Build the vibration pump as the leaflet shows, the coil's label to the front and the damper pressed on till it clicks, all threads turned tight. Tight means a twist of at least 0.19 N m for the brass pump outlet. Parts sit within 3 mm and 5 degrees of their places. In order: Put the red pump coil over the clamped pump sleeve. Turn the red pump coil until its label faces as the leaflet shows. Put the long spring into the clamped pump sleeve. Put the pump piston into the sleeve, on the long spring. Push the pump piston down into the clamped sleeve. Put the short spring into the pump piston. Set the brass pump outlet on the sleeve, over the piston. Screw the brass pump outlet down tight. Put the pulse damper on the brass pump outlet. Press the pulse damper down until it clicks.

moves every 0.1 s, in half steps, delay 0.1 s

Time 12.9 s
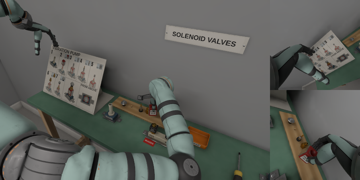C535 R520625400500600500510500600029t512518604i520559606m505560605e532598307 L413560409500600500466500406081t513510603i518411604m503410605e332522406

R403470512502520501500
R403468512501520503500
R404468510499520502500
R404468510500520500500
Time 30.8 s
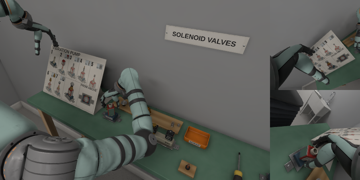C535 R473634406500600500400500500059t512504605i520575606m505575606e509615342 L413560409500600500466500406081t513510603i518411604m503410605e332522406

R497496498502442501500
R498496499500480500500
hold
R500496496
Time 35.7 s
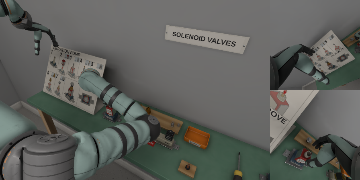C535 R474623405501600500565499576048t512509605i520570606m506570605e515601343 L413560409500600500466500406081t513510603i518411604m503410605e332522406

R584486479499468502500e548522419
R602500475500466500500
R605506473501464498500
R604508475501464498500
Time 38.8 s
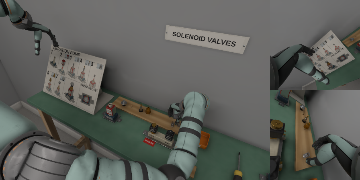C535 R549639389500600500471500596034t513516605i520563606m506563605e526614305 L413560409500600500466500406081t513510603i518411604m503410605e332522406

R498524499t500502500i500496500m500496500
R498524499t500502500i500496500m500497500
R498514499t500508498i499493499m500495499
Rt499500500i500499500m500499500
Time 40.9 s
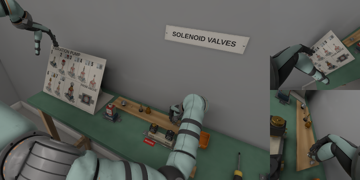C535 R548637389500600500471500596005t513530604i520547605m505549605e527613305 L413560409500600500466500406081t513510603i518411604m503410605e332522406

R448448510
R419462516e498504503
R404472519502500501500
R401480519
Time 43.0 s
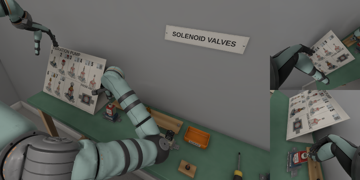C535 R472620405501600505471495596005t513530604i520546605m505549605e519612330 L413560409500600500466500406081t513510603i518411604m503410605e332522406

hold
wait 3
R499504497
R498512496
R498514496
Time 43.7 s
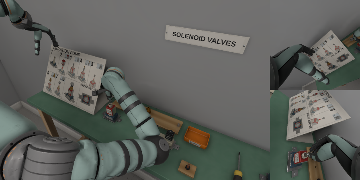C535 R472622405501600505471495596005t513530604i520546605m505549605e519614329 L413560409500600500466500406081t513510603i518411604m503410605e332522406

R499512497
R498512499
R498512499
hold
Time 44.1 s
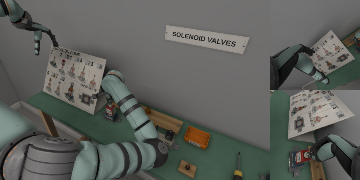C535 R472625405501600505471495596005t513530604i520546605m505549605e518616328 L413560409500600500466500406081t513510603i518411604m503410605e332522406

R499500497
Re495506501
hold
hold
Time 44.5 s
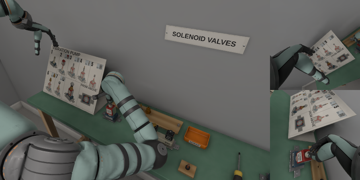C535 R472626405501600505471495596005t513530604i520546605m505549605e518617328 L413560409500600500466500406081t513510603i518411604m503410605e332522406

R501502498t499510497i499495499m500494498
R501506498t500503499i500498499m500498499
R498504499t500499500i500501500m500501500
R498502499t500499500
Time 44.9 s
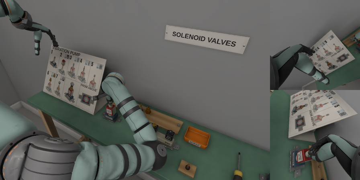C535 R472627405501600505471495596007t513529604i521547605m505550605e517618328 L413560409500600500466500406081t513510603i518411604m503410605e332522406

R499500497t500499500i499502500m500502500
R499496497t500498500i500502500m500502500
R499480497500504500500t500494500i500508500m500506500
R504468500498506499500t500492500i500510500m500508500
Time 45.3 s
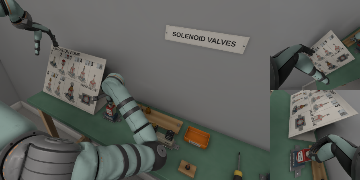C535 R472626405501600505472495596013t513526604i521551605m505553606e517617328 L413560409500600500466500406081t513510603i518411604m503410605e332522406

R531474506497512501500t500494500m500506500
R559490513497520501500
R577504519499524502500e507502483
R589512521499526502500e504506484
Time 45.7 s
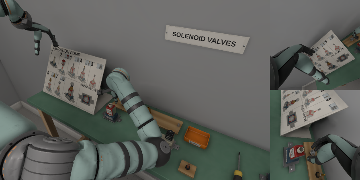C535 R484624408501600503485497599026t513520604i520559605m505559606e520614327 L413560409500600500466500406081t513510603i518411604m503410605e332522406

R594516521497526501500e505502487
R594516521497526501500e503500490
R585514521498524499500
R572516516498520499500
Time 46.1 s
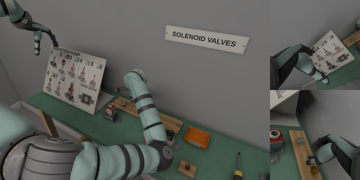C535 R504628413500600501504499600026t513520604i520559605m505559606e521613325 L413560409500600500466500406081t513510603i518411604m503410605e332522406

R547516511500516500500
R525516505501512498500
R509510501
hold
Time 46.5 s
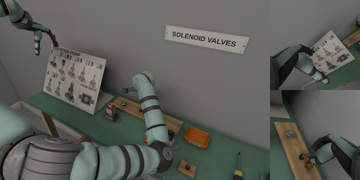C535 R511631415500600500513500599026t513520604i520559605m505559606e521614324 L413560409500600500466500406081t513510603i518411604m503410605e332522406

hold
R498496499
R498498499
R500512500
R499526502
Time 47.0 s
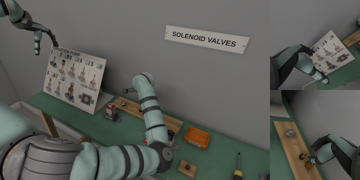C535 R511633415500600501513499599026t513520604i520559605m505559606e520615324 L413560409500600500466500406081t513510603i518411604m503410605e332522406

R497534501
R498536499
R498534499
R498526499
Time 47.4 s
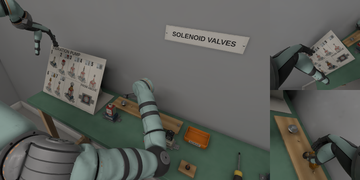C535 R511641416500600501513499599026t513520604i520559605m505559606e519619323 L413560409500600500466500406081t513510603i518411604m503410605e332522406

R499514497
hold
R498498499
hold
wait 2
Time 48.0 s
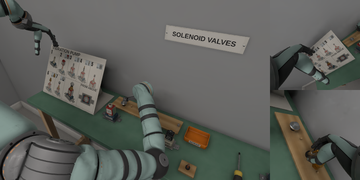C535 R511643416500600501513499599026t513520604i520559605m505559606e518620322 L413560409500600500466500406081t513510603i518411604m503410605e332522406

Rt500506500i500495500m500494500
hold
Ri500495500m500494500
Rt500504500i500494500m500494500
Rt500504500i500495500m500494500
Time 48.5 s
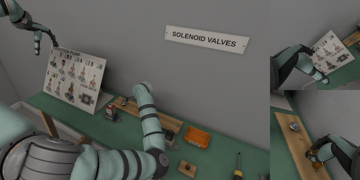C535 R511643416500600501513499599013t513526604i521553606m505552606e518620322 L413560409500600500466500406081t513510603i518411604m503410605e332522406

Rt500504500i499494500m500494500
Rt500499500i499494500m500499499
Rt500499500i500494500
Rt500506498i500498499m500496498
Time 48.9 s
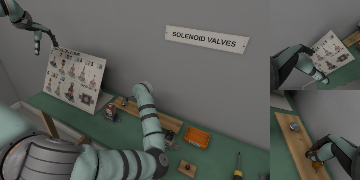C535 R511643416500600501513499599009t513526605i520548606m505549606e518620322 L413560409500600500466500406081t513510603i518411604m503410605e332522406

Rt501514496i499497498m500493498
Rt501515496m499493498
Ri499496498m499493497
R499486497t501512496
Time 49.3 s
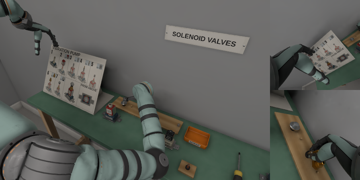C535 R511643416500600501513499599006t513529604i520547605m505548606e518620322 L413560409500600500466500406081t513510603i518411604m503410605e332522406

R499470497m500492496
R487456495
R465448489503500499500
R439448481
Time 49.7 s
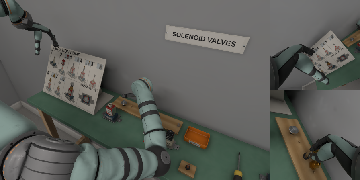C535 R509637415500600501513499599006t513529604i520547605m506548606e519618323 L413560409500600500466500406081t513510603i518411604m503410605e332522406

R417452476503500499500i498495498e497498514
R407454474504500498500t501514495m499491496
R405456473505500499500t501515494i498494497m499490495
R409458473t501516494
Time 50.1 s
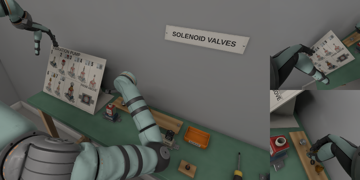C535 R489626409502600505513495599006t513529604i520547605m505548606e519616327 L413560409500600500466500406081t513510603i518411604m503410605e332522406

R414460476503500499500i499493498
R430470481503500499500
R451486486
R471494490502500501500
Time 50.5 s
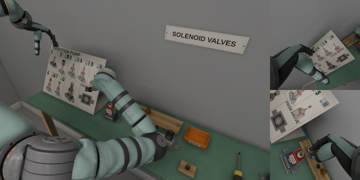C535 R474620406503600507513493599005t513529604i520547605m506548606e517612333 L413560409500600500466500406081t513510603i518411604m503410605e332522406

R488496493t500513496i498495498
Rt500511497i499496498m499491496
hold
Rm499492496
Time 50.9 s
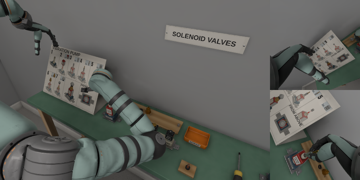C535 R472620405503600508513492599006t513529605i520547605m505547606e517612334 L413560409500600500466500406081t513510603i518411604m503410605e332522406

R498500499498500499500
R497504501497500498500
R497506501497500498500
R498506499t500513496m500492496
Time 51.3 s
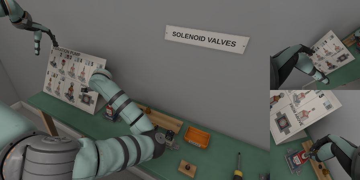C535 R472621405504600506513494599006t513529605i520547605m504547605e517612335 L413560409500600500466500406081t513510603i518411604m503410605e332522406

R500508500
R499508497m500491496e492514498
R499506497t499513495
R499506497500500500500t499514495
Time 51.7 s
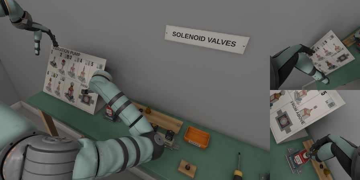C535 R472624405504600505513494599006t513529605i520547605m505547606e516614334 L413560409500600500466500406081t513510603i518411604m503410605e332522406

R499508497i498495498m500491495
R498508499m500490495
R498508499t500514495
R499508497
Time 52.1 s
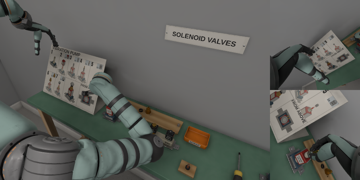C535 R472626405504600505513494599006t513529604i520547605m505548606e515616333 L413560409500600500466500406081t513510603i518411604m503410605e332522406

R499506497t500516494i499494498m499489494
hold
hold
hold
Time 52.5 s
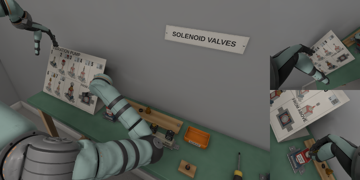C535 R472627405504600505513494599005t513529604i520547605m504547605e515616333 L413560409500600500466500406081t513510603i518411604m503410605e332522406

Rt500509497i499497499m501494497
Rt500501500i500499500m500499500
Rt500499500i500501500m500501500
Rt500499500i500502500m499502500
R499498497500502500500t500498500i500502500m500502500
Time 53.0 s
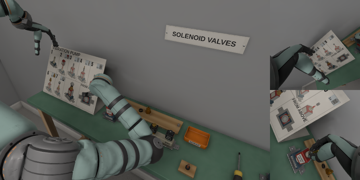C535 R472627405504600505513494599008t513527605i520548605m504548606e515617333 L413560409500600500466500406081t513510603i518411604m503410605e332522406

R499494497t500498500i500503500m500503500
R498478499497500501500t500493500i500509500m500508500
R501458498496498502500m501508500
R501446494495498504500
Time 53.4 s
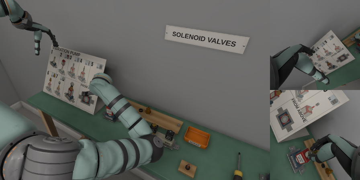C535 R472624405503600504514496599019t513523605i520554605m504554606e516613335 L413560409500600500466500406081t513510603i518411604m503410605e332522406

R502446489495500504500
R505466480496500502500m501501500
R510492471496500502500e510500483
R506508478e504516481
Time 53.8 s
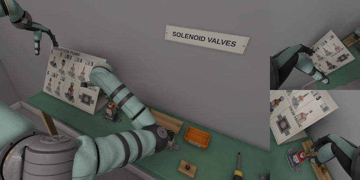C535 R473616402501600501513499599025t513520605i520558605m505558606e519607334 L413560409500600500466500406081t513510603i518411604m503410605e332522406

R501516491
R499518497
R498516499
R498516499
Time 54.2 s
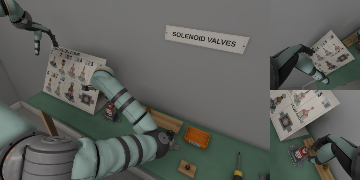C535 R474619401500600500513500599025t513520605i520558605m505558606e519610332 L413560409500600500466500406081t513510603i518411604m503410605e332522406

R501518498i500501500
R501518498
R499516497
R499510497
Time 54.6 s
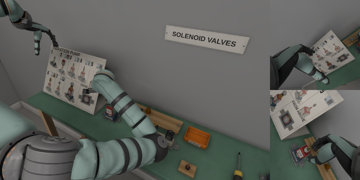C535 R474623401500600500513500599026t513520605i520559605m505558606e518613331 L413560409500600500466500406081t513510603i518411604m503410605e332522406

hold
Ri499500501
hold
R501504498t500502500i500499501m500498500
R501488498t500504499i500499500m500498499
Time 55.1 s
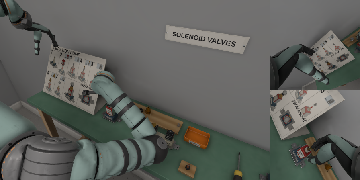C535 R473623401500600501513499599025t513520605i520559605m505558606e518613331 L413560409500600500466500406081t513510603i518411604m503410605e332522406

R506472497t500509498i500496499m500495498
R532470493500506500500t500501500i500498500m500499500e514482492
R560480488500510500500t500498501m500501501e520494470
R582496485500512500500m500502501e523504451
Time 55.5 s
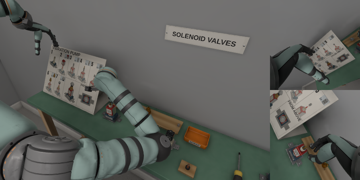C535 R479619400500600500516500599018t513525604i520556605m505555605e520610330 L413560410500600500466500406081t513510603i518411604m503410605e332522406

R597508484501512498500e519512442
R601512484501512498500t500499500e514514439
R600514486500512500500e511512444
R599514485498514499500e507512451
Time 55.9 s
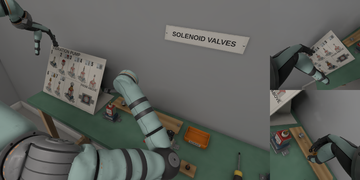C535 R502622397499600500526500597022t513522605i520557606m505557605e525612315 L413560409500600500466500406081t513510603i518411604m503410605e332522406

R599514485499514497500
R599514485501512498500
R599514483501512498500
R599514483501514498500
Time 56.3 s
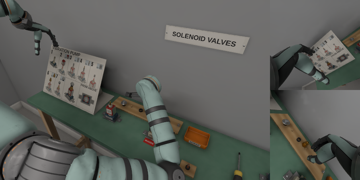C535 R525625394500600500535500594022t513522605i520556606m505557605e526614306 L413560409500600500466500406081t513510603i518411604m503410605e332522406

R599514485501512498500e500506484
R599514485499512497500e499506490
R594516485498512499500
R583524488500512500500
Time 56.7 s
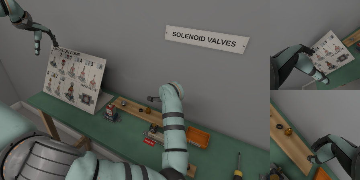C535 R547629390499600500543501590022t513522605i520556606m505557605e527614302 L413560409500600500466500406081t513510603i518411604m503410605e332522406

R565534491501512498500
R537536496501510498500
R513530498501508498500
R501518498
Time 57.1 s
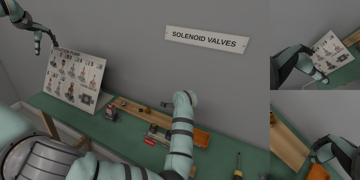C535 R557637389499600500550500587022t513522605i520556606m505557605e526616302 L413560409500600500466500406081t513510603i518411604m503410605e332522406

hold
hold
hold
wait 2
R496496500
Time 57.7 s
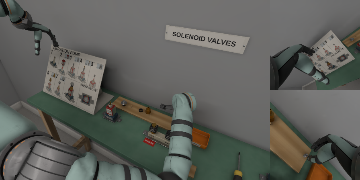C535 R557638389500600500550500586022t513522605i520556606m505557605e525617301 L413560409500600500466500406081t513510603i518411604m503410605e332522406

hold
hold
hold
R498496499500494500500
R498496499500486500500
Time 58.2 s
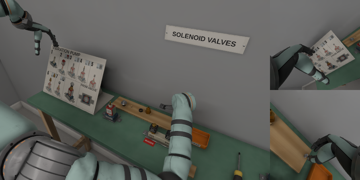C535 R557638389500600500550500587022t513522605i520556606m505557605e525617301 L413560409500600500466500406081t513510603i518411604m503410605e332522406

R498498499500478500500
R498500499501472498500
R498500499501472498500
R498502499500474500500
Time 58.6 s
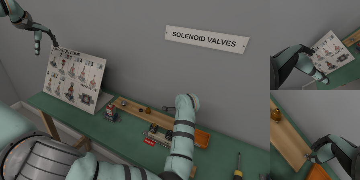C535 R557639389500600500534499594022t513522605i520556606m505557605e526616301 L413560409500600500466500406081t513510603i518411604m503410605e332522406

R498512499500482500500
R498522499500490500500
R497528498
R497528498
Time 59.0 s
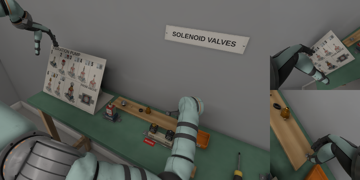C535 R557643389500600500522500597022t513522605i520556606m505557605e525618301 L413560409500600500466500406081t513510603i518411604m503410605e332522406

R498516499
hold
hold
hold
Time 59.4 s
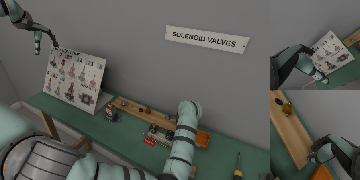C535 R557646389500600500523500597022t513522605i520556606m505557605e524619301 L413560409500600500466500406081t513510603i518411604m503410605e332522406

Rt500506500i500494500m500495500
hold
Rt500506500i500493500m500494500
Rt500505500i500493500m500494500
Rt500505500i500493500m500494500
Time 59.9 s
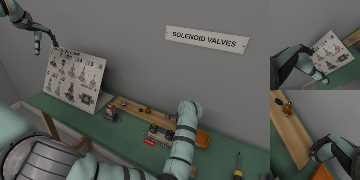C535 R557646389500600500523500597008t513529605i520549606m505550606e524619301 L413560409500600500466500406081t513510603i518411604m503410605e332522406

Rt500505500i500493500m500494500
Rt500503499i500497499m500498499
Rt501508497i499496498m500497498
Rt501514494i498495497m499495496
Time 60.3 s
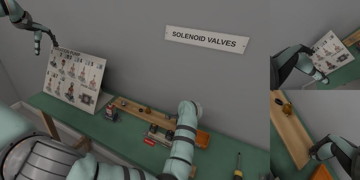C535 R557646389500600500523500597003t512529605i520543606m506547606e524619301 L413560409500600500466500406081t513510603i518411604m503410605e332522406

Rt502516494i499496498m499494497
R498486499t502512496i500500499
R498468499t501509497i501504500m500491496
R487454499i501505501m500490495
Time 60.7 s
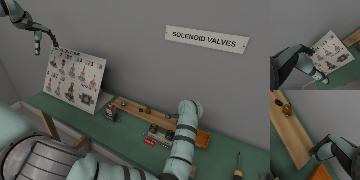C535 R557644389500600500523500597000t514535603i519538604m505550606e524619301 L413560409500600500466500406081t513510603i518411604m503410605e332522406

R468444503t498503499i500502499m500492496e507488504
R444446509503500499500i500502500m500493497
R417456517t498505498i500502499m500491495
R400466518t499507498m500489495
